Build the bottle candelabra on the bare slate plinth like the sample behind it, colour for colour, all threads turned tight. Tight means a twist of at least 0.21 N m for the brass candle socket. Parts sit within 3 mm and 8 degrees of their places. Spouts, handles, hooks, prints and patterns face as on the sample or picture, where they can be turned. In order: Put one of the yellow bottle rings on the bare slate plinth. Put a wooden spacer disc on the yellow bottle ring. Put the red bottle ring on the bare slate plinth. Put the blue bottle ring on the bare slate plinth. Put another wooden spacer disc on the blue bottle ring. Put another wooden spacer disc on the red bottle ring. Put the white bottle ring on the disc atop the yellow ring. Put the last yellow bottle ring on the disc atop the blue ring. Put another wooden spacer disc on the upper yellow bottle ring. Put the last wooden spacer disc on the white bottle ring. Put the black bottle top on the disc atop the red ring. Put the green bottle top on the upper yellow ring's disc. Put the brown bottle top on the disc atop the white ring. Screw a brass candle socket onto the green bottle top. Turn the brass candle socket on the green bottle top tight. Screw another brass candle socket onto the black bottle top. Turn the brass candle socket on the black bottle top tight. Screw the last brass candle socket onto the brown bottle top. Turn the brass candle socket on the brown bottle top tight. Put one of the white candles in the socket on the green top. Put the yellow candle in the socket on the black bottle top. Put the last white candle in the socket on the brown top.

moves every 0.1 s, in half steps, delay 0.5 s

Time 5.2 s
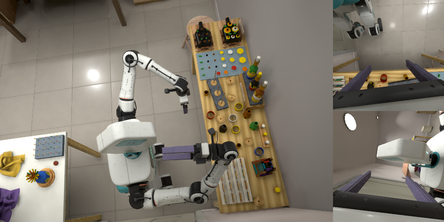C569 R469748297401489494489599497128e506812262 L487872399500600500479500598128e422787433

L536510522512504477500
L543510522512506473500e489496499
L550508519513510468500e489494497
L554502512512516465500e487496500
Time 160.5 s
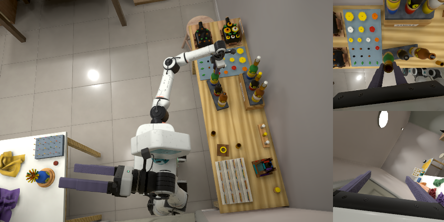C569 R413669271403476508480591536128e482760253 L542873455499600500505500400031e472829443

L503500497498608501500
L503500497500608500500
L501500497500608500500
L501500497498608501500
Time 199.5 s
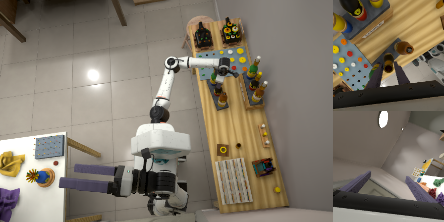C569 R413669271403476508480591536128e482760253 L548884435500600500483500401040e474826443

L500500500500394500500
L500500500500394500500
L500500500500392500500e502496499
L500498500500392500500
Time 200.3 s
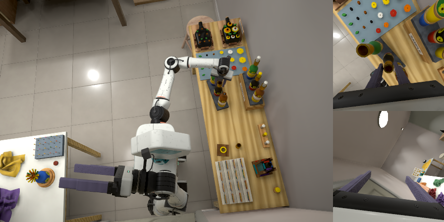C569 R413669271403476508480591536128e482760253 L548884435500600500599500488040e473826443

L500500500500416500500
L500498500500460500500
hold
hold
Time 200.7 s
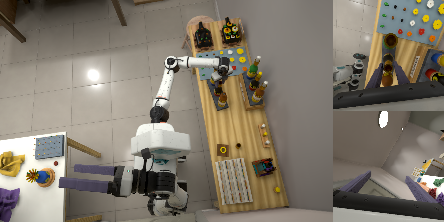C569 R413669271403476508480591536128e482760253 L548884435500600500577500563040e473826443

L500500500500500500460
hold
hold
hold
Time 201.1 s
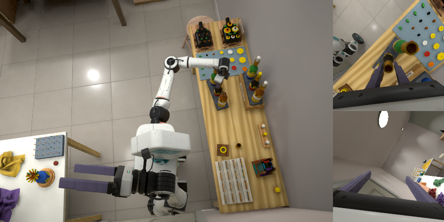C569 R413669271403476508480591536128e481760253 L548884435500600500548500588040e473825443

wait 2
L500500500500524500500
L500500500500568500500
L500500500500598500500
L500500500500606500500
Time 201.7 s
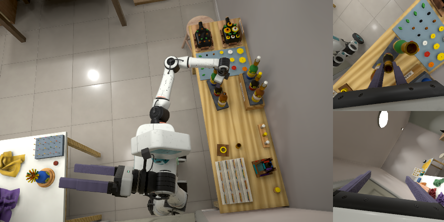C569 R413669271403476508480591536128e481760253 L548884435500600500548500588031e473825443

L500500500500606500500
L500500500500608500500
L500500500500608500500e502496499
L500500500500608500500
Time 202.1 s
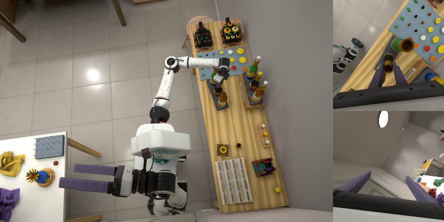C569 R413669271403476508480591536128e481760253 L548884435500600500574500567031e473826443

L500500500500608500500
L500500500500608500500
L500500500500606500500
L500500500500606500500
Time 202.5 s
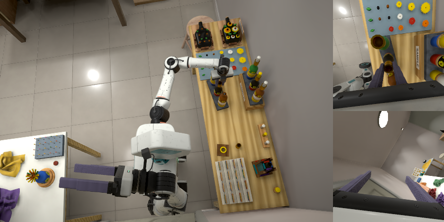C569 R413669271403476508480591536128e481760253 L548884435500600500600500503031e474826443

L498500501500608500500e502496499
L498500501500608500500
L498500501500608500500
L498500501500608500500
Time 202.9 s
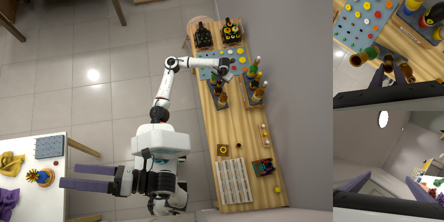C569 R413669271403476508480591536128e482760253 L548884435500600500564500423031e474826443

L498500501500608500500
L498500501500606500500
L498500501500606500500e497494499
L499500503500608500500
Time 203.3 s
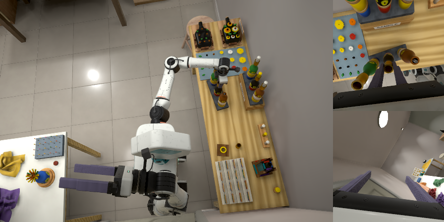C569 R413669271403476508480591536128e482760253 L548884435500600500489500401031e474826443

L499500503500608500500
L501500502500608500500
L501500502500608500500
L501500502502606499500
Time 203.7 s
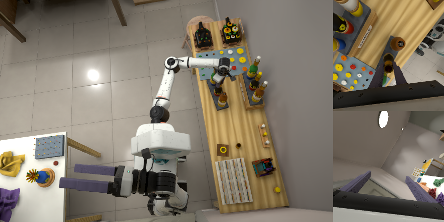C569 R413669271403476508480591536128e482760253 L548884435500600500421500439031e474826443

L501500502502606499500
L501500502500608500500e500498500
L501500502500608500500
L501500502500608500500
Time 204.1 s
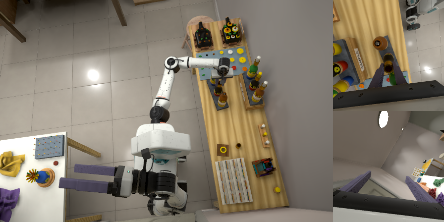C569 R413669271403476508480591536128e481760253 L548884435500600500401500516031e474826443

L501500502500584500500
L501500502500540500500
hold
hold
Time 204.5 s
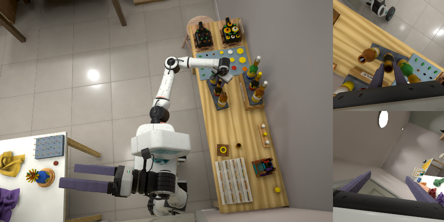C569 R413669271403476508480591536128e482760253 L548884435500600500443500582031e474826443

L501500502499500498510
hold
hold
hold
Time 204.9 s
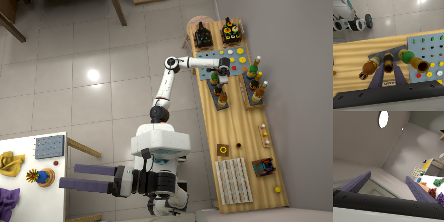C569 R413669271403476508480591536128e482760253 L548884435500600500488500599031e474826443

L501500497500492500500
L501500497500454500500
L499500498500414500500e497492499
L498500501500396500500
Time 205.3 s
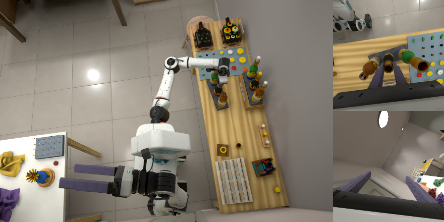C569 R413669271403476508480591536128e482760253 L548884435500600500489500599041e473827443

L500498500500394500500
L500500500500392500500
L502500499500392500500
L500500500498394501500
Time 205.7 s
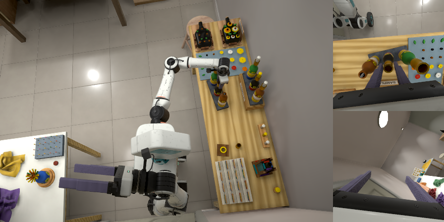C569 R413669271403476508480591536128e482760253 L548884435500600500465500594041e473826443

L500500500498394501500
L500500500500392500500
L500500500500392500500e496494499
L500500500500392500500
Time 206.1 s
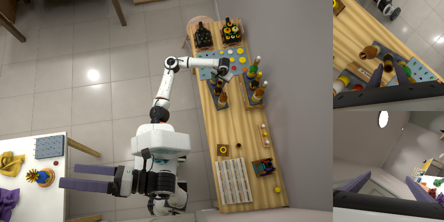C569 R413669271403476508480591536128e482760253 L548884435500600500408500540041e474826443

L500500500500392500500
L500502500500394500500
L500500500500394500500
L500500500500392500500
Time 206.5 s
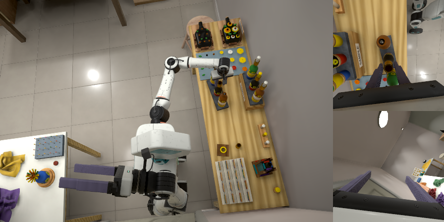C569 R413669271403476508480591536128e482760253 L548884435500600500404500471041e474826443

L500500500500392500500
L500500500500392500500
L500500500500392500500e502494499
L500500500500394500500
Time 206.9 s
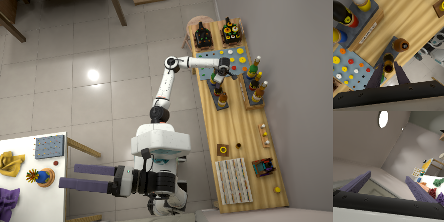C569 R413669271403476508480591536128e481760253 L548884435500600500464500407041e474826443

L500500500500394500500
L500500500500392500500
L500500500500392500500
L500500500500394500500
